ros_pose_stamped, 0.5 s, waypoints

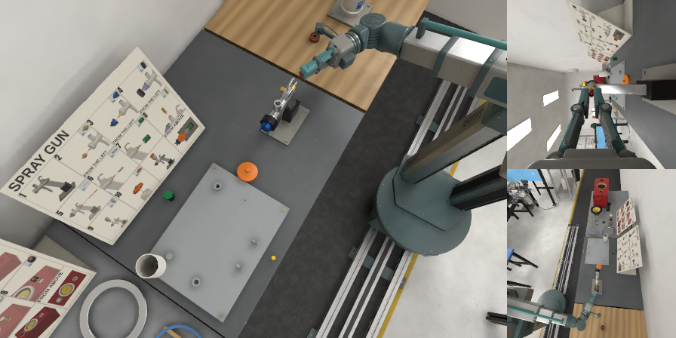R 150 -668 163, 91 -42 0, 0 0 -100, 8. Base. Camera 653 -533 856, -27 -16 -95, -51 86 0
pose: {position: {x: 0.1495, y: -0.6683, z: 0.1635}, orientation: {x: -0.381, y: 0.595, z: -0.595, w: 0.383}}
gripper: {position: 0.0076}
base: {forward: 0.0000, left: 0.0000, turn_left: 0.000}

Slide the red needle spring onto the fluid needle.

pose: {position: {x: 0.1570, y: -0.6677, z: 0.1646}, orientation: {x: -0.381, y: 0.595, z: -0.595, w: 0.383}}
gripper: {position: 0.0070}
base: {forward: -0.0001, left: 0.0000, turn_left: 0.000}
